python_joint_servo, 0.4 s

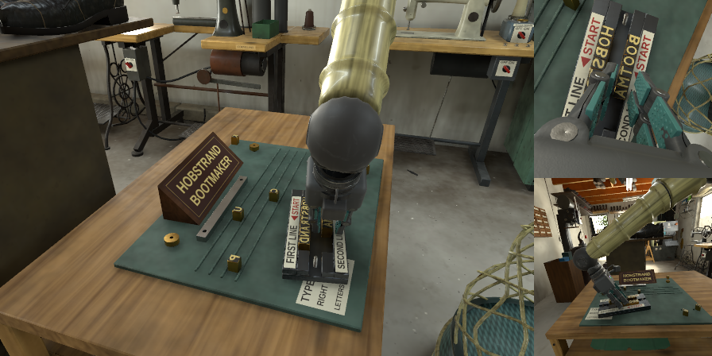R joints 111 -12 59 89 -70 -87 -8, 612 212 62, 6 -50 -86, -99 -12 0, 26. Torso joints 499. Base. Camera 585 729 432, 22 -84 -50, -97 -25 0
arm.servo_j([1.934, -0.209, 1.027, 1.552, -1.216, -1.521, -0.140])
arm.gripper.move(0.026)
torso.move(0.499)
base.move(0.000, 0.000, 0.000)

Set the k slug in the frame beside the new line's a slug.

arm.servo_j([1.959, -0.194, 1.035, 1.546, -1.178, -1.539, -0.131])
arm.gripper.move(0.029)
